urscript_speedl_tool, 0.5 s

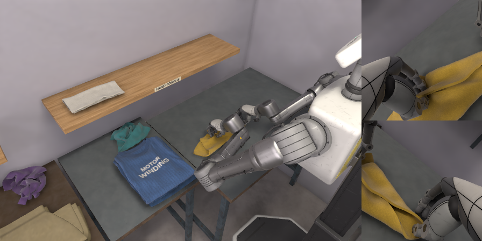R 356 1114 1215, -12 98 13, -66 -18 73, 22, tips 15 32 134, 25 70 135, 6 70 136, -11 70 132. L 202 1114 1100, -4 100 6, 55 7 -83, 5, tips 18 -44 130, 24 -64 134, 7 -66 133, -11 -65 131. Base. Camera 1139, 0 67 74, 100 0 0

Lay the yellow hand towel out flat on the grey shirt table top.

speedl(in_tool([0.000, 0.000, 0.000, 0.00, 0.00, 0.00]), a=5) # right
rq_move(236) # right
set_thumb([0.001, 0.010, -0.003]) # right
set_index([0.000, -0.009, -0.002]) # right
set_middle([0.000, -0.007, -0.001]) # right
set_ring([0.000, -0.008, 0.000]) # right
speedl(in_tool([-0.001, -0.009, -0.007, 0.19, 0.00, 0.00]), a=5) # left
rq_move(255) # left
set_thumb([0.000, -0.003, -0.001]) # left
set_index([-0.001, 0.004, -0.001]) # left
set_middle([-0.001, 0.006, -0.001]) # left
set_ring([0.000, 0.002, 0.000]) # left
set_base([0.000, 0.000, 0.000])
